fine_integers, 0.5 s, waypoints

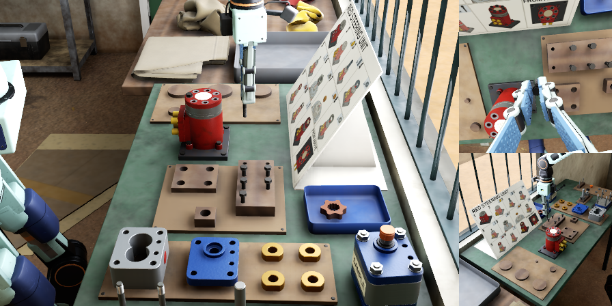R 563 -51 997, 0 0 -100, -8 -100 0, 12. Base. Camera 314 -1095 1527, 16 83 -53, 98 -21 -2
56259,-5068,99691,-31353,1320,-70,1180,0,0,0

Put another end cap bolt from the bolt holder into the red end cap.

49709,5324,103792,-30241,-8457,-38,652,-11,8,0
